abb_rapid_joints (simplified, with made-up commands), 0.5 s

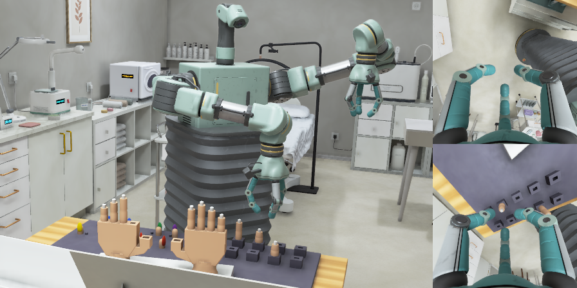R joints 96 26 -103 81 -112 96 37, 570 -148 169, -1 0 -100, -98 22 1, 39, tips 0 -28 147, 24 14 146, -24 14 146. L joints 119 53 -91 109 -115 133 -80, 418 281 388, 0 0 -100, 0 -100 0, 39, tips 0 27 147, 24 -14 147, -24 -14 147. Torso joints 478. Base. Camera 1746 -934 653, -86 46 -22, 46 89 4
T_ROB_R: MoveAbsJ [95.9,26.3,-103.3,81.2,-112.1,96.5,37.1], v10, fine, tool0;
T_ROB_R: g_MoveTo 39.4;
T_ROB_R: Set_thumb [0.0,-27.9,146.9];
T_ROB_R: Set_index [23.7,13.8,146.4];
T_ROB_R: Set_middle [-23.9,14.1,146.4];
T_ROB_L: MoveAbsJ [119.4,53.4,-90.9,109.0,-114.7,133.2,-80.4], v10, fine, tool0;
T_ROB_L: g_MoveTo 39.2;
T_ROB_L: Set_thumb [0.0,27.4,146.8];
T_ROB_L: Set_index [23.9,-14.0,146.6];
T_ROB_L: Set_middle [-23.8,-14.1,146.6];
Set_torso [478.1];
Set_base [0.0,0.0,0.0];

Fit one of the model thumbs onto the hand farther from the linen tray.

T_ROB_R: MoveAbsJ [87.8,22.0,-103.5,78.0,-115.7,90.0,43.5], v200, fine, tool0;
T_ROB_R: g_MoveTo 39.1;
T_ROB_R: Set_thumb [0.0,-28.0,146.9];
T_ROB_R: Set_index [24.1,13.7,146.3];
T_ROB_R: Set_middle [-24.2,14.3,146.2];
T_ROB_L: MoveAbsJ [119.4,53.4,-90.9,109.1,-114.7,133.2,-80.3], v10, fine, tool0;
T_ROB_L: g_MoveTo 39.5;
T_ROB_L: Set_thumb [0.0,27.3,146.9];
T_ROB_L: Set_index [24.1,-14.3,146.7];
T_ROB_L: Set_middle [-24.1,-14.3,146.7];
Set_base [0.1,0.1,0.0];
